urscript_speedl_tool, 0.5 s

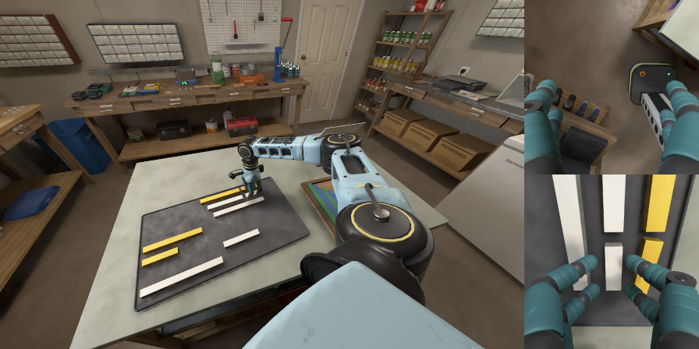R -44 566 527, 0 100 0, -41 1 91, 28, tips 19 -22 131, 19 22 131, -19 22 131, -19 -22 131. L -529 312 -155, 0 100 0, 68 0 73, 112, tips 19 66 131, 19 -66 131, -19 -66 131, -19 66 131. Base. Head -47 42. Camera 616, 0 67 74, 100 0 0

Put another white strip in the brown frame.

speedl(in_tool([0.000, 0.000, 0.031, -0.01, 0.00, 0.00]), a=5) # right
rq_move(191) # right
set_thumb([0.000, 0.000, 0.000]) # right
set_index([0.000, 0.000, 0.000]) # right
set_middle([0.000, 0.000, 0.000]) # right
set_ring([0.000, 0.000, 0.000]) # right
speedl(in_tool([0.000, 0.000, 0.000, 0.00, 0.00, 0.00]), a=5) # left
rq_move(0) # left
set_thumb([0.000, 0.000, 0.000]) # left
set_index([0.000, 0.000, 0.000]) # left
set_middle([0.000, 0.000, 0.000]) # left
set_ring([0.000, 0.000, 0.000]) # left
set_base([0.000, 0.000, 0.000])
set_head([0.00, 0.00])
